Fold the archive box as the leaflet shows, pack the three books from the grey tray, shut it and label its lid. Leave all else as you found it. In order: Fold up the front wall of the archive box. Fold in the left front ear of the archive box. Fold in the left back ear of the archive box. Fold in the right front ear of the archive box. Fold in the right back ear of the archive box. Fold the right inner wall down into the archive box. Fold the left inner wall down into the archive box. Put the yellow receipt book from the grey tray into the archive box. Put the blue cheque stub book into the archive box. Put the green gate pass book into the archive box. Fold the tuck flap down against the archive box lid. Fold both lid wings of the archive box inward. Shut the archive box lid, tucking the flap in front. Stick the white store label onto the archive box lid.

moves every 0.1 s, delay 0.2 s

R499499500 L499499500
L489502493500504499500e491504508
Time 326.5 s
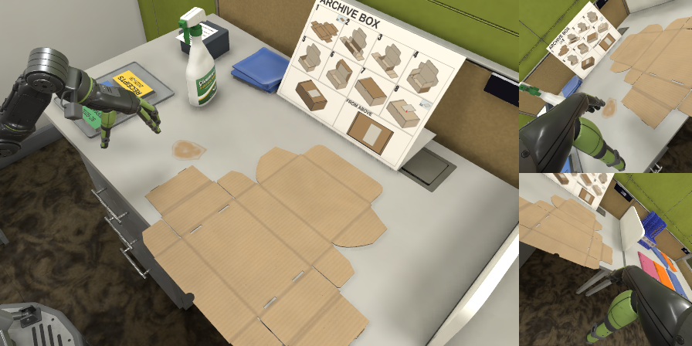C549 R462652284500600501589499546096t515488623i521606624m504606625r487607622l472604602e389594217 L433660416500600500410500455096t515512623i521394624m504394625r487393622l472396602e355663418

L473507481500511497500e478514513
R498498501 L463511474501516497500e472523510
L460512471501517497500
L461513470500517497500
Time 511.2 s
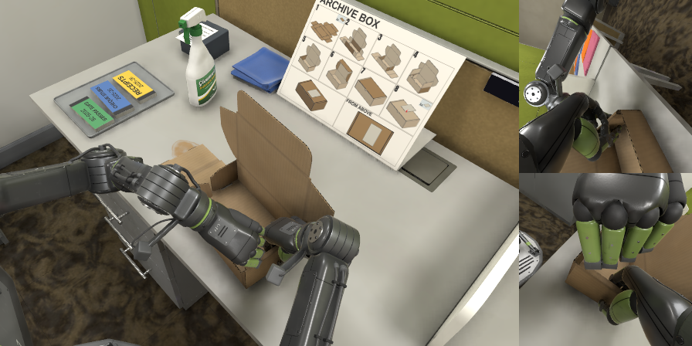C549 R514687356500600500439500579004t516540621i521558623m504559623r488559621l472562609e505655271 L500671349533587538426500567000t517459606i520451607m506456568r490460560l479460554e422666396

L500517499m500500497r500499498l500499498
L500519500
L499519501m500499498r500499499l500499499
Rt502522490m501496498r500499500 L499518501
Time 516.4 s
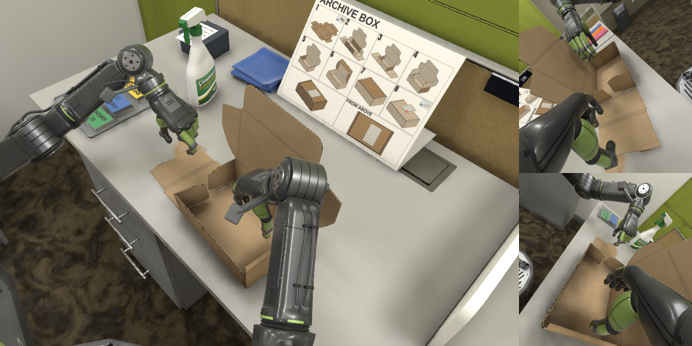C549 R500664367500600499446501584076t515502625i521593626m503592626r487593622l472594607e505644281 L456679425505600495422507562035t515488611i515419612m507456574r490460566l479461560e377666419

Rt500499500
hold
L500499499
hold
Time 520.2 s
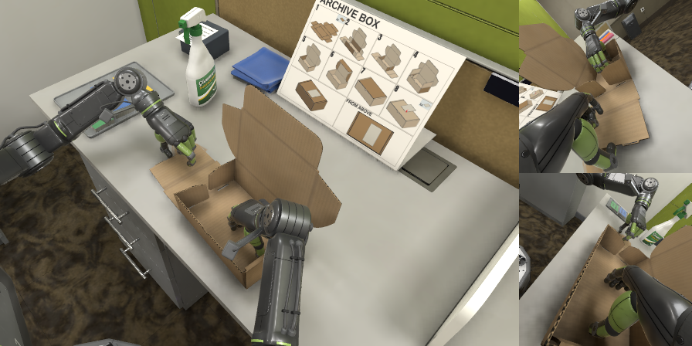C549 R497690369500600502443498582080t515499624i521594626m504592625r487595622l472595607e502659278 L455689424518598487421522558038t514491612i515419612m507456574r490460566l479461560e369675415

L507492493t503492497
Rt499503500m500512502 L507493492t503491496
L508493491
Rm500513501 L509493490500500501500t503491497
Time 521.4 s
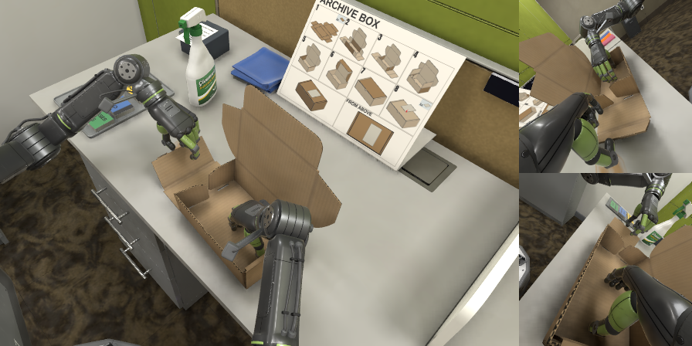C549 R498689368501600502444499583079t515501624i521594626m504594625r487595622l472595607e503659277 L459678420515598490421518558033t516485607i515419612m507456574r490460566l479461560e375671417

hold
Lt502495503
Rt500499500
Rt501500500i500499500m500504501 L506505495500500501500
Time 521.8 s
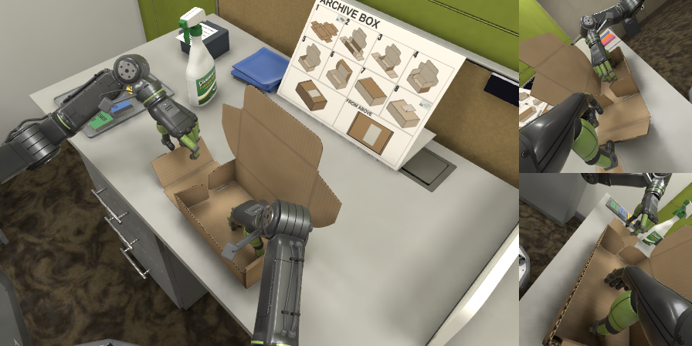C549 R497689368501600502444499583079t515500625i521594626m504594625r487595622l472595607e503659277 L459678420515598490421518558036t515488610i515419612m507456574r490460566l479461560e375671417

Rt500505500i500497500m500500501 L509502491502500504500t503492501
Rt501508500i500495500m500498500 L512500488503500506500t503491500
L512501487503501505500t503490500
Rt500508501i500497501m500500501 L504505495503500504500t503489499
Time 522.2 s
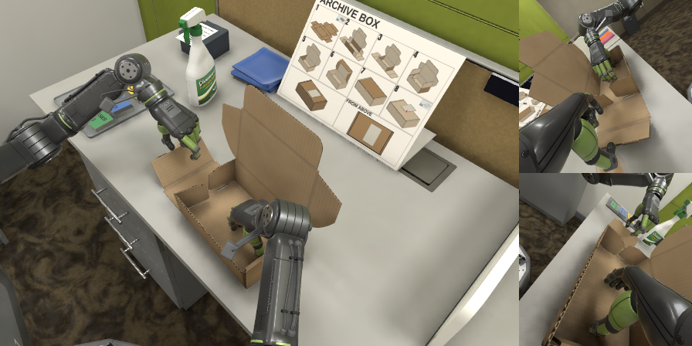C549 R497689369501600502444499583079t515499625i521593625m504592625r487595622l472595607e502659278 L459678419512599492420514558038t514491612i515419612m507456574r490460566l479461560e376670417

Rt500506501i500498501m500501501 L490511513501500502500
Rt500505500 L481519525
Rt500503500i500499500 L482529523
Rm500501501 L489531513t499502500
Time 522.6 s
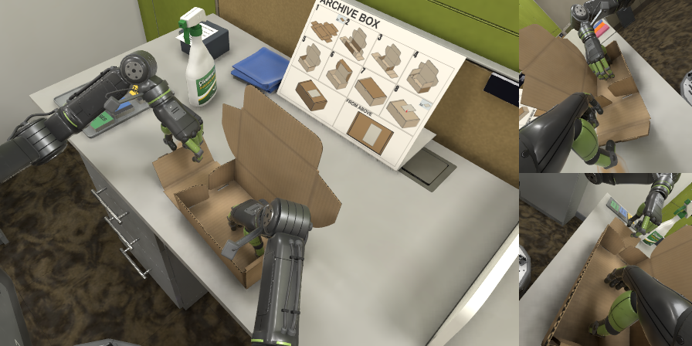C549 R497689369500600502444499583079t515499625i521594625m504593624r487595622l472595607e502658278 L459678420505600497420506559033t516485611i515419612m507456574r490460566l479461560e378668418

Rt500502500 L499525502t498506500
L507515493t498507500
L512504487t499505500
Rt500502501 L513493486
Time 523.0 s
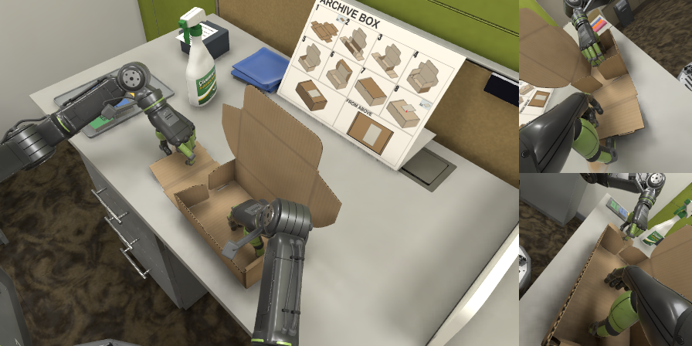C549 R497690369500600502444499583079t515499624i521594625m504593624r487595622l472595607e502659278 L454690426506600496420507559031t516483611i515419612m507456574r490460566l479461560e371671417

L512482487t500501500
L512474486
L515467483t500499500
L519465478
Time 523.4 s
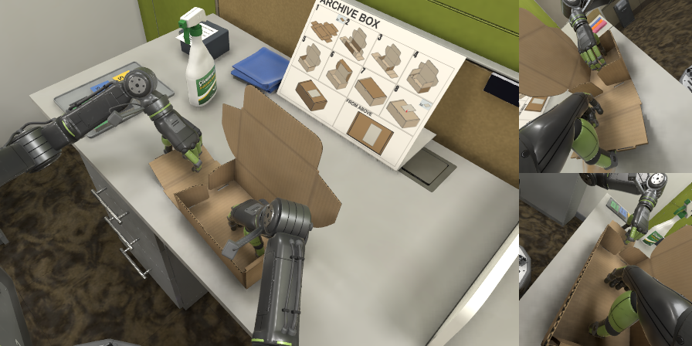C549 R497690369500600502443499582079t515499624i521594625m504592624r487595622l472595607e502659278 L459688420506600496420507559036t515488611i515419612m507456574r490460566l479461560e375672416

L523464473
L526469470
L528476468
L529485466t500498499
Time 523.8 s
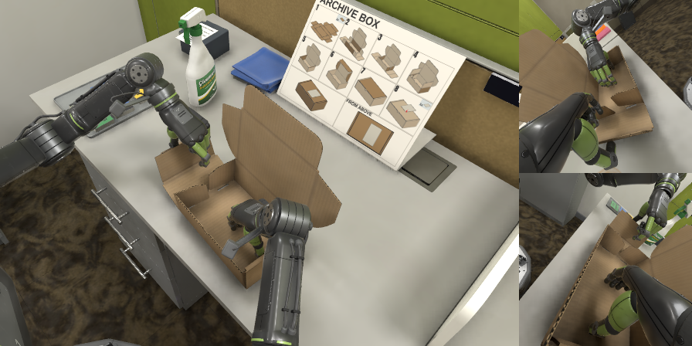C549 R497690369500600502443499582079t515499624i521593625m504592624r487595622l472595607e502658278 L466673411506600496420507559036t515488611i515419612m507456574r490460566l479461560e385667417

L528493467
Rt500501500 L526501470
L523506474
L512503487
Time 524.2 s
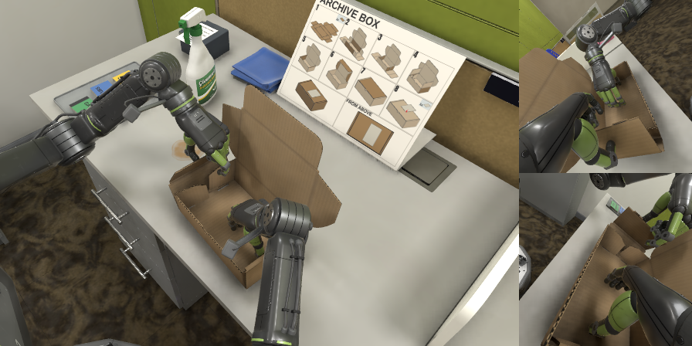C549 R497690369500600501443499582079t515499624i521594625m504592624r487595622l472595607e502658278 L478666397505600496420506559035t515487611i515419612m507456574r490460566l479461560e399664414

L493493510
L479486526
L474485532t499501500
L474486532
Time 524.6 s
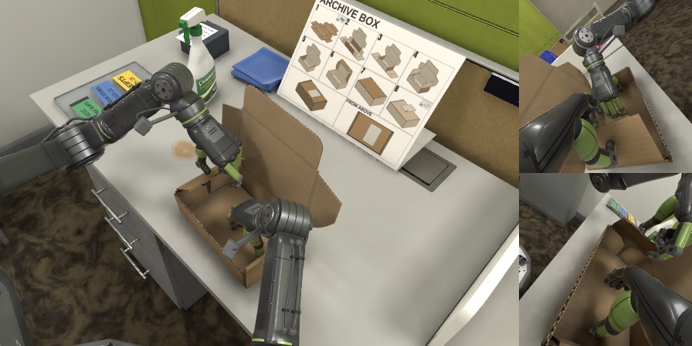C549 R497690369500600502443499582079t515499624i521594625m504592624r487595622l472595607e502658278 L482666392505600496420506559034t515487610i515419612m507456574r490460566l479461560e403663412

L475487532
L475490532499501500500
L475492533499503499500t500500501
L475495534498506498500
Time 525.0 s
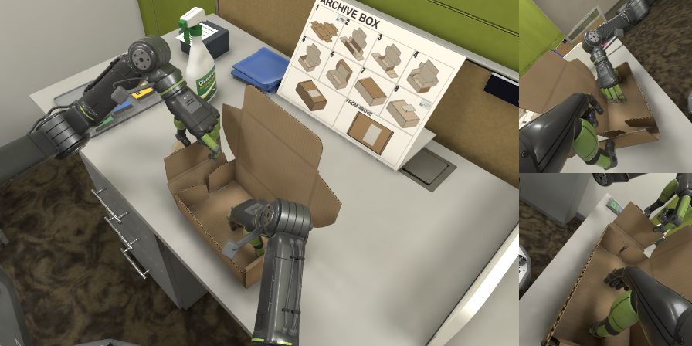C549 R497690369500600502443499582079t515499624i521594625m504592624r487595622l472595607e502658278 L471659406506600496420507559035t514488610i515419612m507456574r490460566l479461560e394660417

L474497535496510497500e479488509
L474499536495513496500t501500500e477482510
L474500537495513495500e482482508
L479501530495511496500e490487504
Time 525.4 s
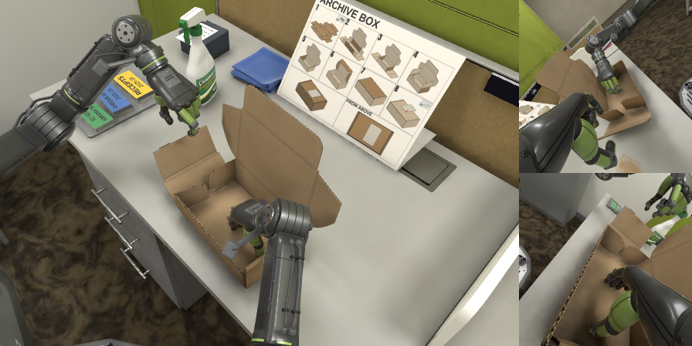C549 R497690369500600502443499582079t515499624i521594625m504592624r487595622l472595607e502658278 L459657421509599491426512566035t514488611i515419612m507456574r490460566l479461560e385657421

L490501515e495492502
L499500503500501500500e498497501
hold
hold
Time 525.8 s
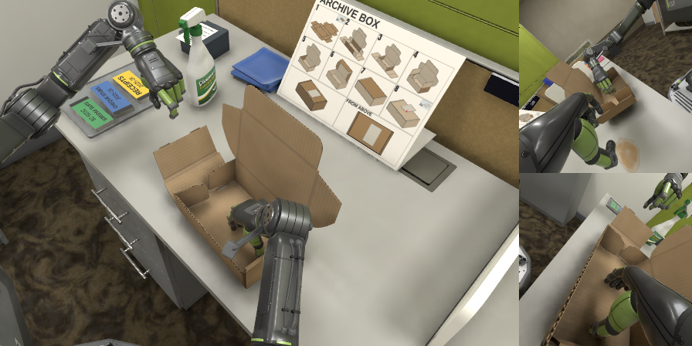C549 R497690369500600502443499582079t515498624i521593625m504592624r487595622l472595607e502658278 L450657433513598483438521575035t515488611i515419612m507456574r490460566l479461560e379651423

hold
hold
L502501500
L503501500
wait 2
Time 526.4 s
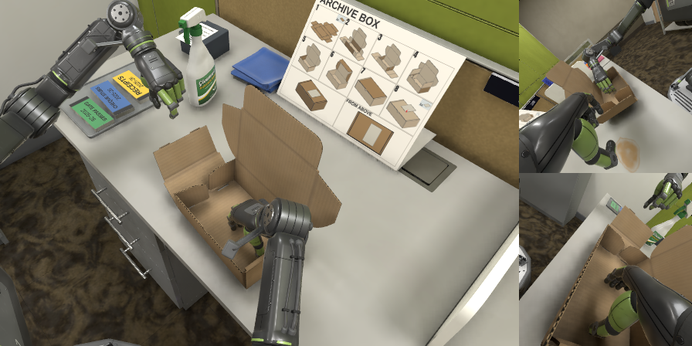C549 R497690369500600502443499582079t515498624i521594625m504592624r487595622l472595607e502658278 L450657433513598484438521575035t515488611i515419612m507456574r490460566l479461560e379651423

hold
Li500499501m500500501
Lt501504505i501494507m499500510r500500503l500500501
Lt503512511i503485512m498493530r499501521l501503511
Lt498519511i504482510m498465546r497479548l499493536
Lt500518506i505488505m498445538r497441550l494462546
